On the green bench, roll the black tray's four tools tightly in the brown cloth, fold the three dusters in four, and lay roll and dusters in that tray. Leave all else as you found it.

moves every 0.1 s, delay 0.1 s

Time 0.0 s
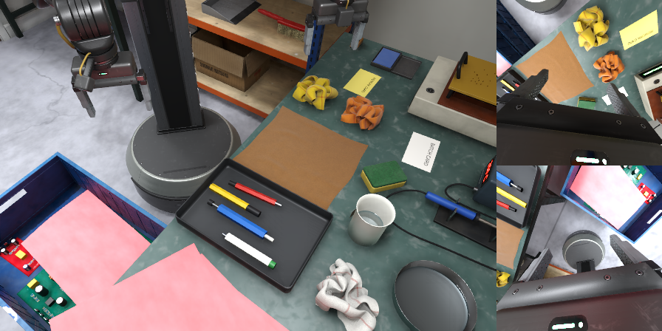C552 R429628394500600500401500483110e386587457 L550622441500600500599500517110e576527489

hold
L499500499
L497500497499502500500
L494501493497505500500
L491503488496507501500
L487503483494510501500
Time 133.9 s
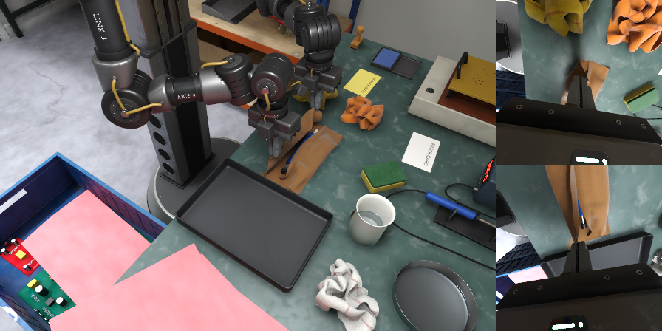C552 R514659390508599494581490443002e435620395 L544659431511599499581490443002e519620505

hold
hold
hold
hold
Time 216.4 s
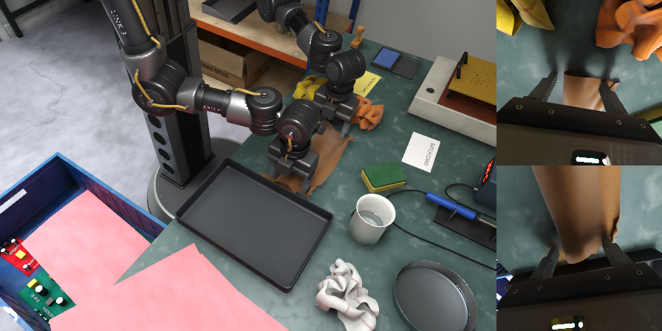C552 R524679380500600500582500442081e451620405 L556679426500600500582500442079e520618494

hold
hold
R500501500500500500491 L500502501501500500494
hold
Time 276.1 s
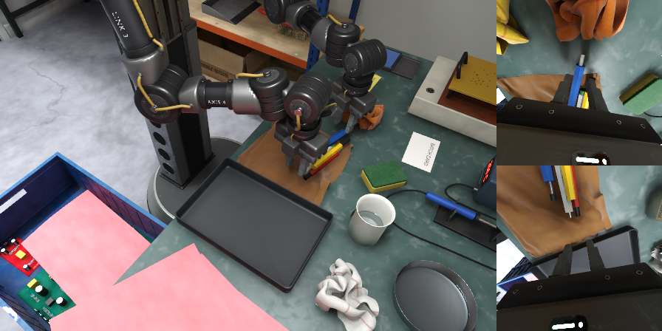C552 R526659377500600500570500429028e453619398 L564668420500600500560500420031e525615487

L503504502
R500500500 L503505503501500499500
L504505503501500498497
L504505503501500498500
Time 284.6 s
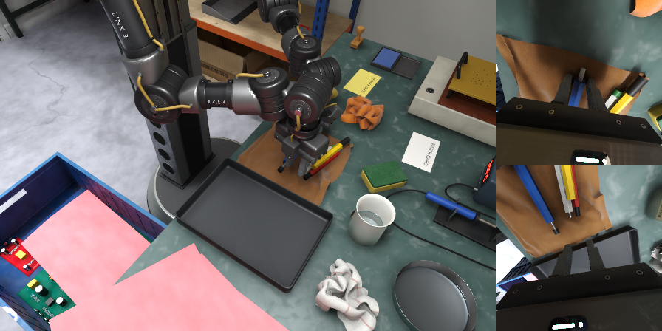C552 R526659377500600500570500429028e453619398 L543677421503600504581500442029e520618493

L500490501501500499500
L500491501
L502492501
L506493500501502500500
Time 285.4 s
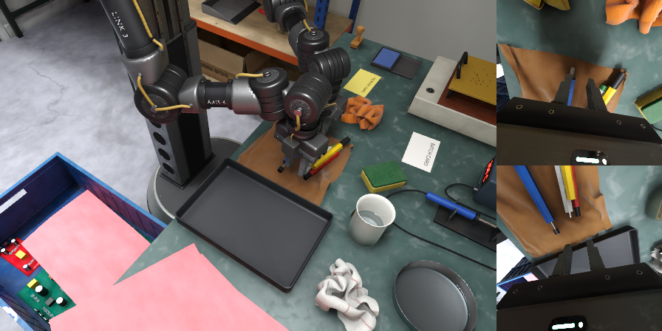C552 R526659377500600500570500429028e453619398 L550670420506600507577500436029e524616491

L521496493501505499500
L517498492500504499500
L514499491500504500500
L512500492500504500500
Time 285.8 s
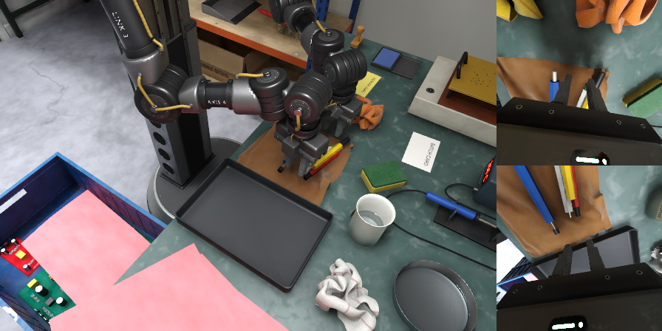C552 R526659377500600500570500429028e453619398 L557669417507599507573500431029e528615487

L511500492500503500500
L510500493500503500500
L510500493500504500497
L510501493500504500500
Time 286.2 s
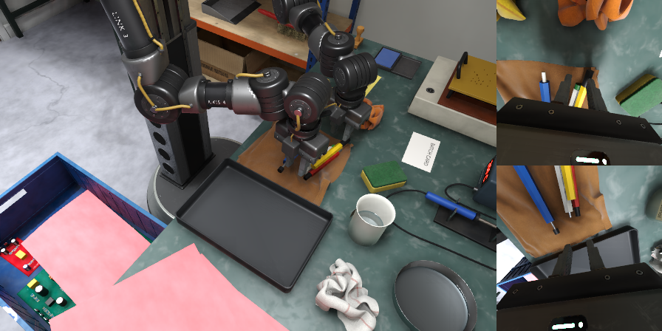C552 R526659377500600500570500429028e453619398 L562670413507599507569500427029e531612482

L508502494500503500500
L504501497
hold
hold
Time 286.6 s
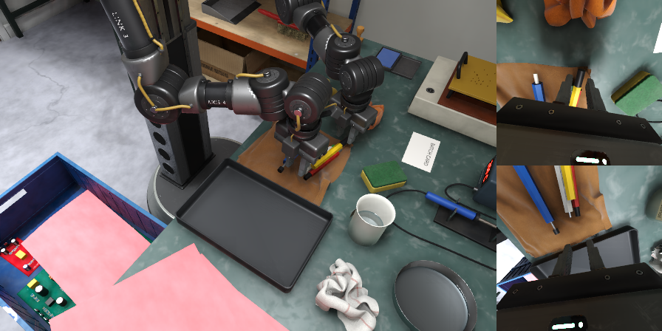C552 R526659377500600500570500429028e453619398 L564670412508599507566500425026e532611480

hold
hold
L501503500
L501505500
L500506500
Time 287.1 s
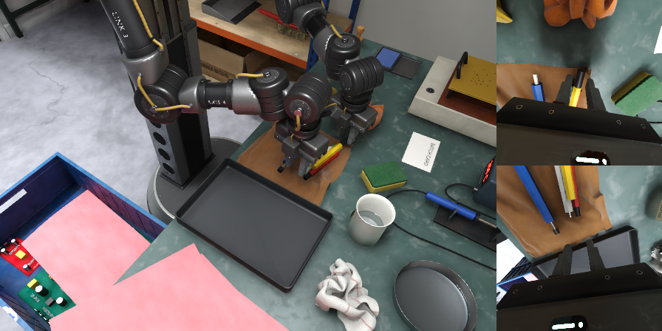C552 R526659377500600500570500429028e453619398 L565671412508599507567500425026e532611480

L500507499
L500508499
L500508499
L500507499
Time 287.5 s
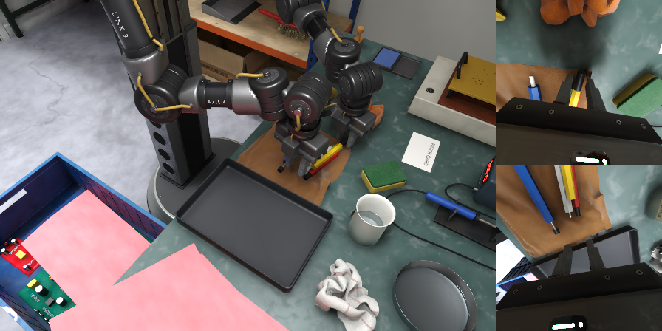C552 R526659377500600500570500429028e453619398 L565674411508599507567500425026e532610479

L500505500500499500500
hold
L500501500
L500500500500500500492
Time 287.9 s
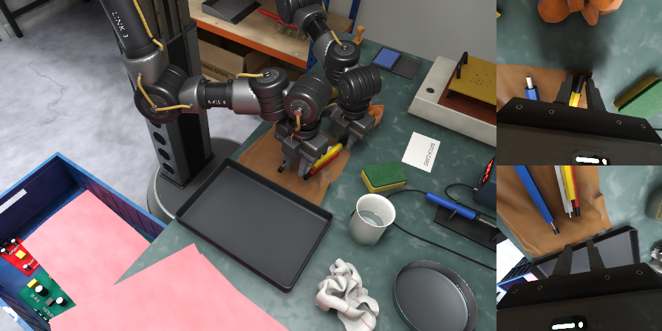C552 R526659377500600500570500429028e453619398 L565676411508599507567500426026e532610479

hold
L500500500500500500492
L500500500500500500492
hold
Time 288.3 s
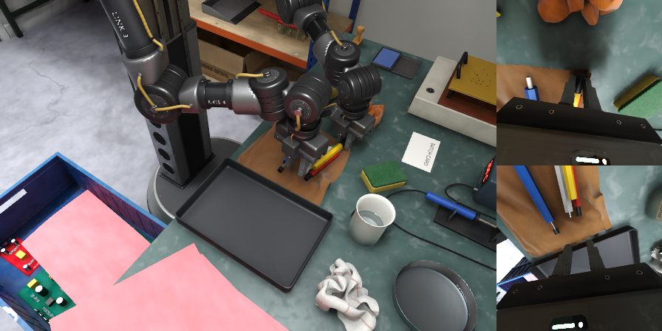C552 R526659377500600500570500429028e453619398 L565676411508599507567500426015e532610479

L500500500500500500494
L500500500500500500494
hold
hold
hold
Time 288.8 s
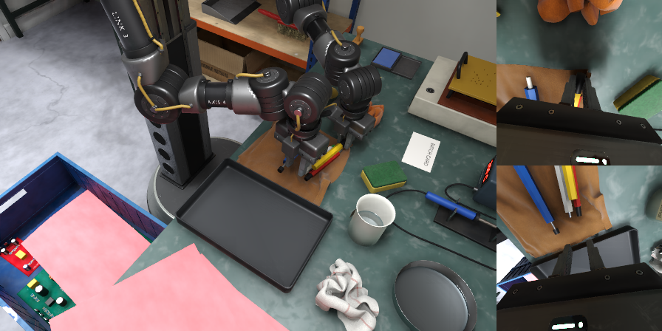C552 R526659377500600500570500429028e453619398 L565676411507599507567500426014e532610479

L500498500
L500497500
L500496500
L500496500
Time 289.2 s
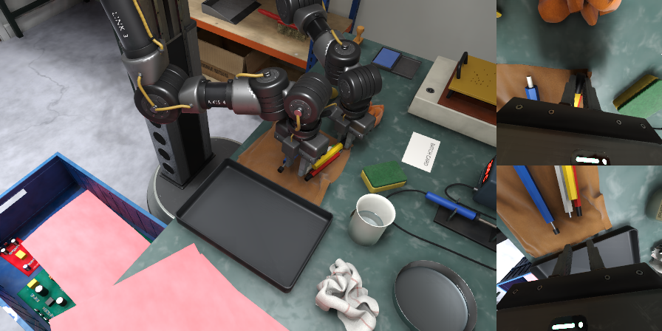C552 R526659377500600500570500429028e453619398 L565675411508599507567500426014e532610479

L500496501
L500496501
L499495501
L498495501500499500500
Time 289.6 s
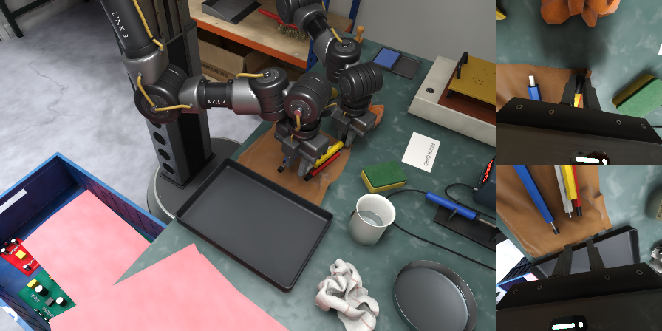C552 R526659377500600500570500429028e453619398 L565673411508599507567500426014e532610479

L498497501
hold
hold
hold
L497498502500499500500
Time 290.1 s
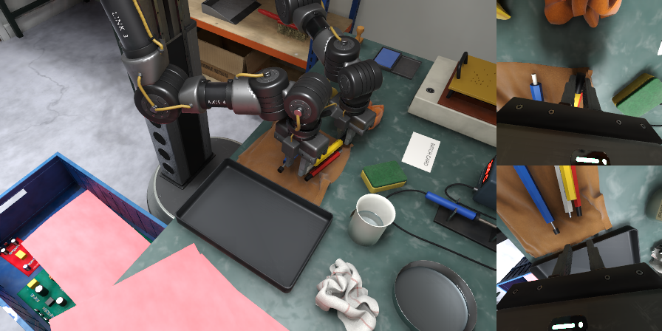C552 R526659377500600500570500429028e453619398 L564672412507599508568500427014e532611480

L493496505500498500500
L491496506499498500500
L490497507500498500500
L489499507500497500500
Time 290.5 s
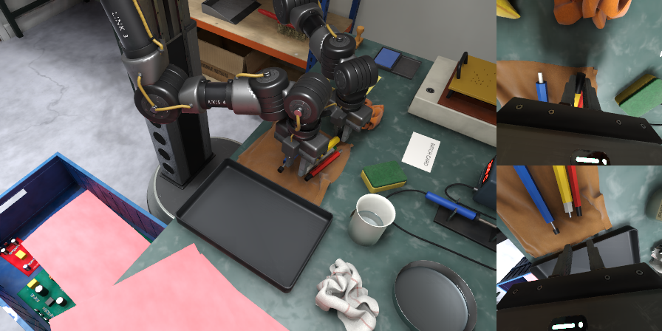C552 R526659377500600500570500429028e453619398 L561671414507599507570500428014e530612482

L487500506500496500500
L484500507500496500500
L481500507500496500500
L480500507500496500500
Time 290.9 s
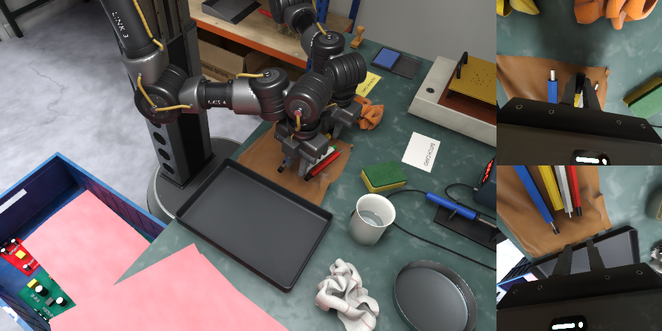C552 R526659377500600500570500429028e453619398 L554671417507599507574500433014e527615487

L479500508500496500500
L481500507500496500500
L481501506500496500500
L483500505500497500500
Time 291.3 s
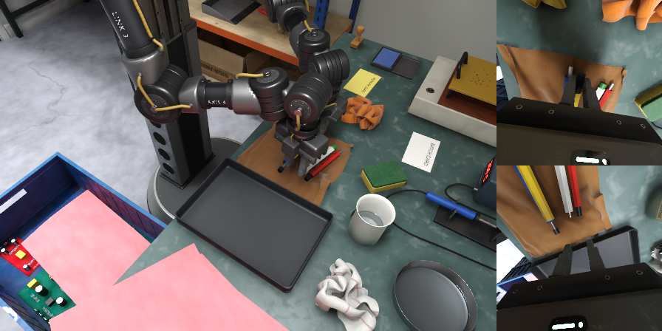C552 R526659377500600500570500429028e453619398 L547671420507599508578499437014e524616491

L483501506501498501500
L484502506501498501500
L484502505
L486503505500498500500
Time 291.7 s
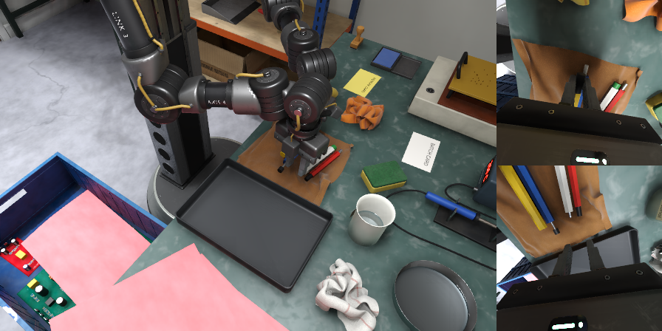C552 R526659377500600500570500429028e453619398 L539671422506599509580500440014e521618494

L487504505
L490504503500498500500
L493504501
L496504501
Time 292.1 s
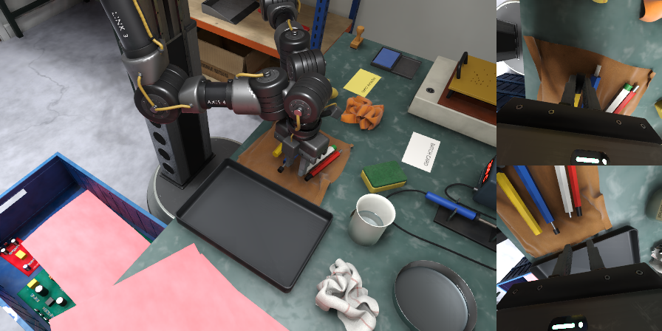C552 R526659377500600500570500429028e453619398 L535673424506599509581500442014e520618496

L497504500
L499505500
L499506500
L499506500
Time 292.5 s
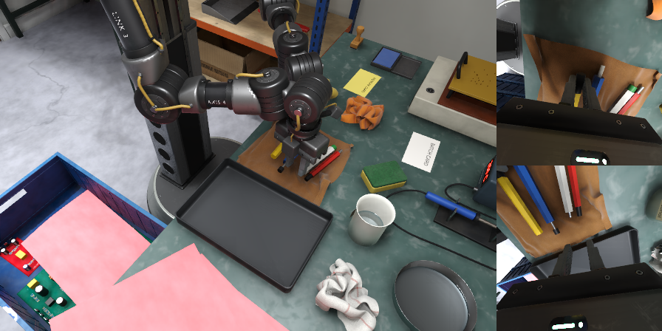C552 R526659377500600500570500429028e453619398 L534675424506599509581500442014e519619496

L499507500
L499507500
L500507500
L500504499499500500500
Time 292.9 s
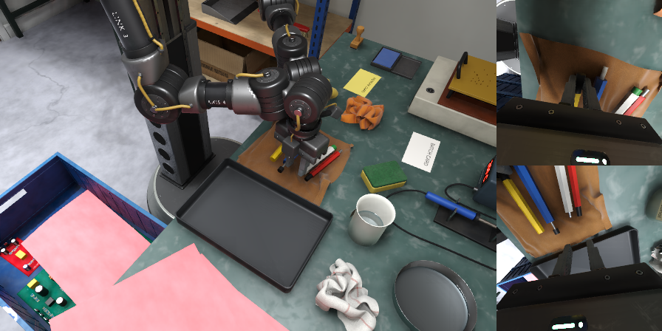C552 R526659377500600500570500429028e453619398 L533678424506599509581500442014e519619496

L500502500499500500510
L500500500500500500509
hold
L500500500
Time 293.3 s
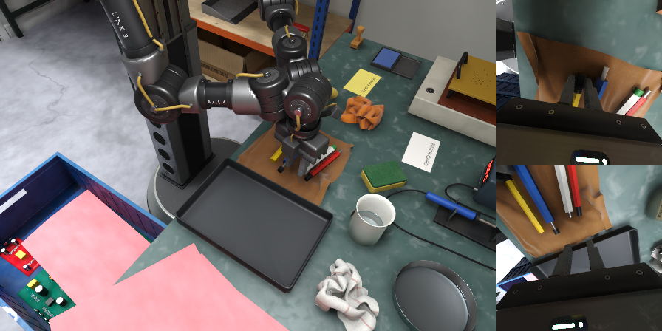C552 R526659377500600500570500429028e453619398 L533679424506599509581500442023e519619496

hold
hold
L500496500
L500492501
L500490501
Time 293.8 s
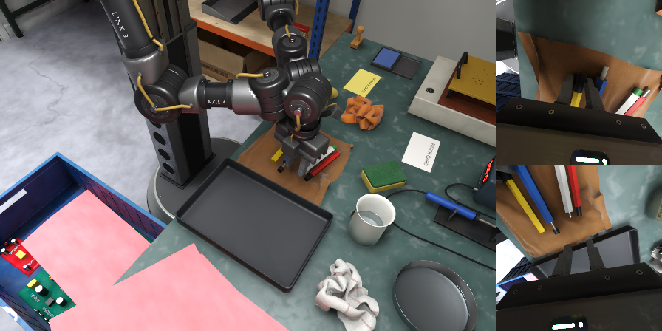C552 R526659377500600500570500429028e453619398 L533677424506599509581500442023e519619496

L500491500
L500491500
L500490501
L501490504e504500504
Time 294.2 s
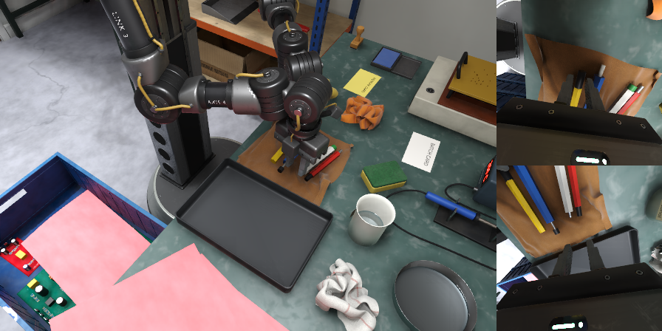C552 R526659377500600500570500429028e453619398 L533673424506599508581500442023e519619497

R500500501500500500507 L502490507499500501500e504501508
R499502509499498501500 L503490512498500501500
R499504518498497501514 L503491517
R498505522498497501500 L504491521499500501500
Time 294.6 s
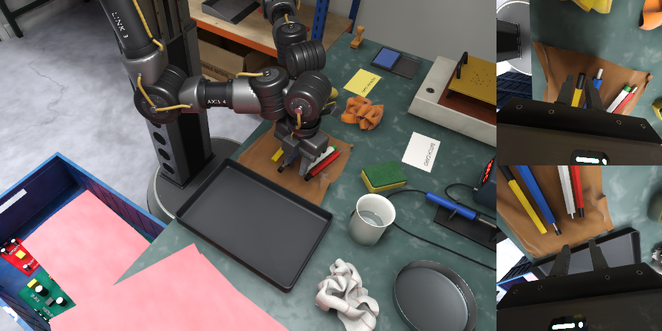C552 R526660380499600499572500430041e453619398 L534669428505600507581500442023e520619500

R498506521498497501506 L505490522499499501500
R499506519498496502500 L504490522499500501500
R500506519499496502507 L504491520499500501500
R500506518499497501500 L503491518498500501500
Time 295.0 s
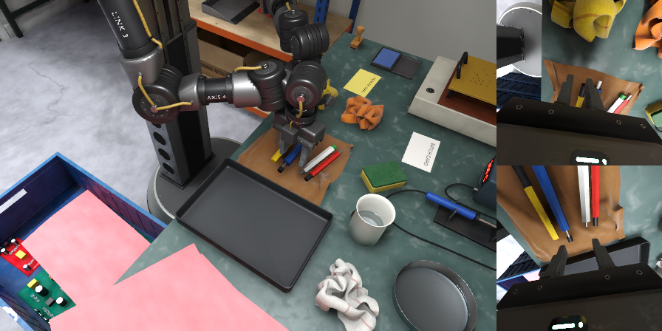C552 R526663390497600496576500435055e452619398 L537665438503600505582500442023e520621511

R500506517498497501504 L502490516498500501500
R501505516499497501500 L501491516499500501500
R502505516500498501504 L501491515499500502500
R501506516500498501500 L501491515498500502500
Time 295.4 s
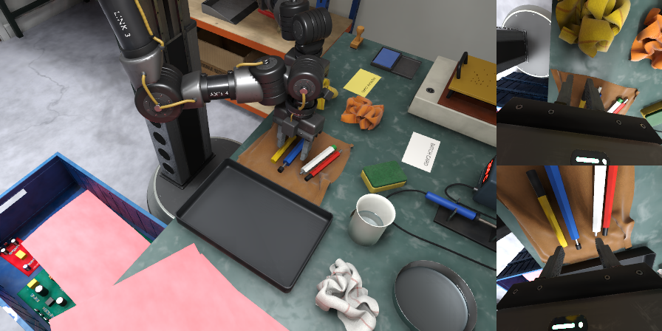C552 R526665396496600494578499437063e452619399 L537661444502600502581500442023e518621516

R501507515499498501504 L501491515498500501500
R502506515499498500500 L500494509
R502506515500498500503 L500498503
R502507514500498501500
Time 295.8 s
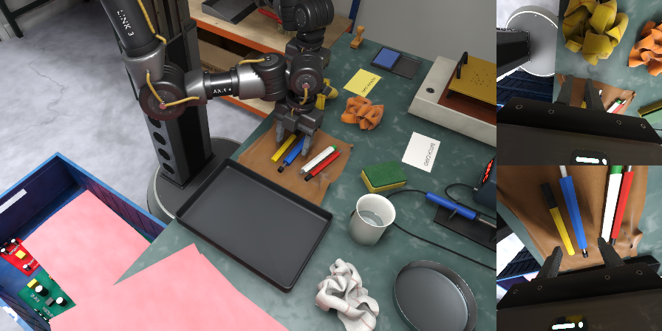C552 R527668403495600492580499440070e453619400 L538658449500600500581500442023e516621521

R502507513499498501504
R503506511
R503506510500498500500
R502503506
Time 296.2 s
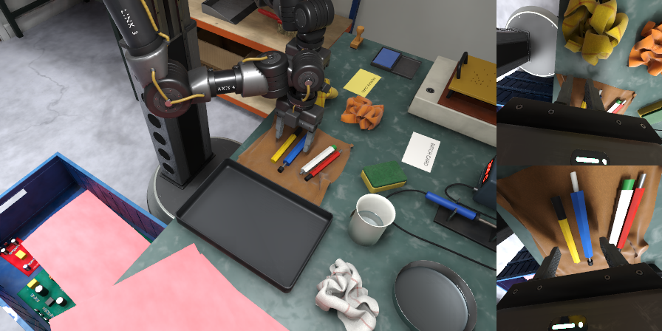C552 R528671408494599491582500442074e455619403 L538658449500600500581500442023e516621521

R500501503
hold
R500500500
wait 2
R501503501500500500497
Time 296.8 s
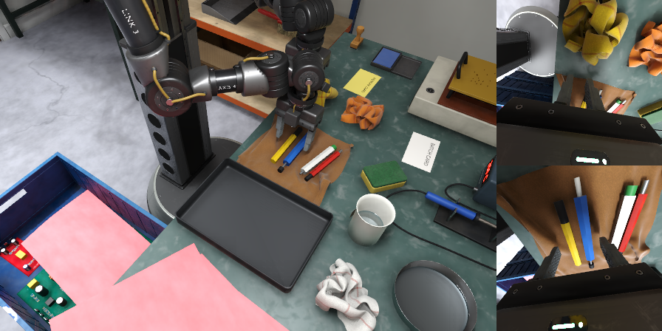C552 R529671409494599492582500442074e455619403 L538658449500600500581500442023e516621521

R501506501
R500507501500500500497
R500507500
R500506500
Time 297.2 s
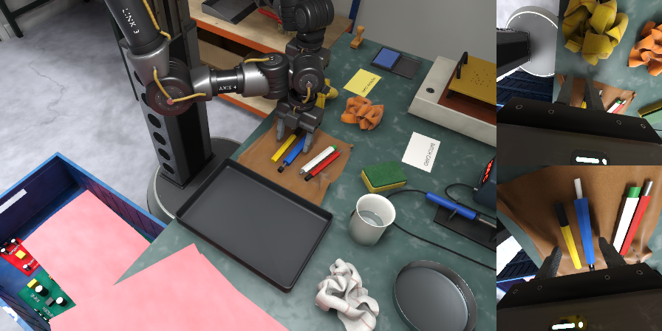C552 R529674409494599492582500442070e455619404 L538658449500600500581500442023e516621521

R500506500
R500506500
R500506500500500500497
R500506500
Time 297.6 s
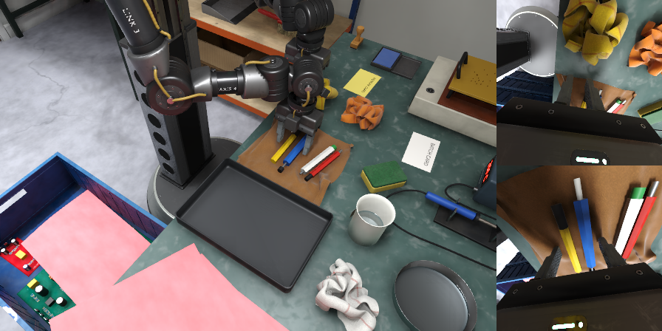C552 R529677409494599492582500442067e456619405 L538658449500600500582500442023e516621521

R500506500
hold
hold
R500500500500500500497
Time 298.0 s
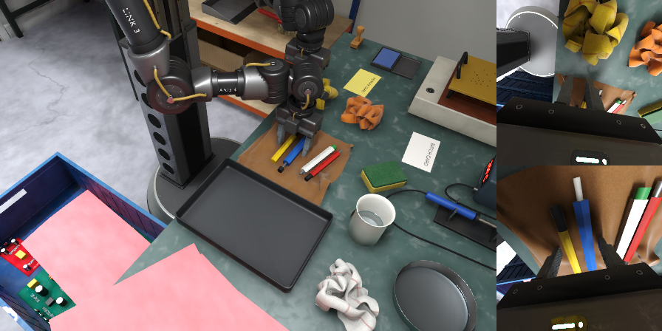C552 R529678409494599492582500442067e456619405 L538658449500600500581500442023e516621521

hold
R500500500500500500497
hold
R501500499500500500497
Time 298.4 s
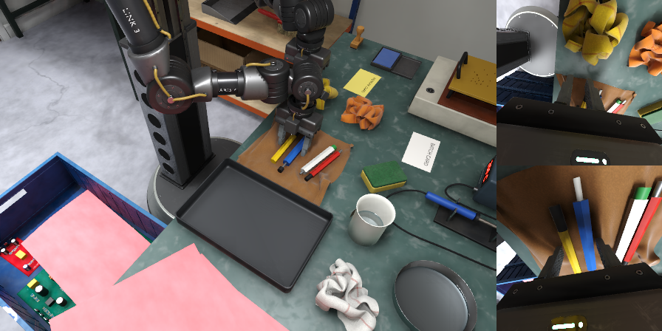C552 R529678409494599492582500442061e456619405 L538658449500600500582500442023e516621521

hold
hold
R500500500500500500497
R501500500
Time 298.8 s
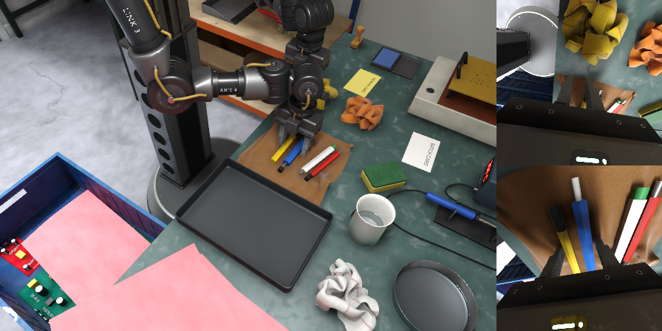C552 R529678409494599492582500442055e456619405 L538658449500600500582500442023e516621521

R501500500500500500497
hold
R501500499500500500497
hold
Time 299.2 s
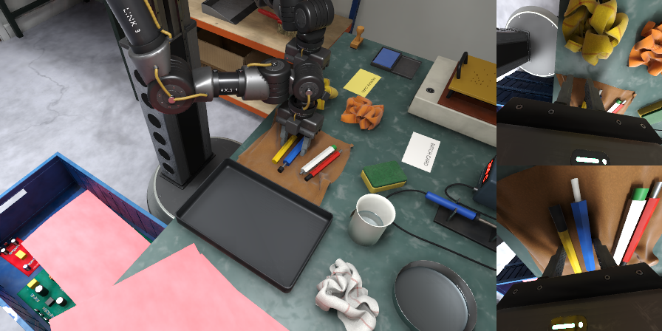C552 R530678409494599492582500442049e456619405 L538658449500600500581500442023e516621521

R500499500
R500499500500500500497
R500500500
R500500500500500500497
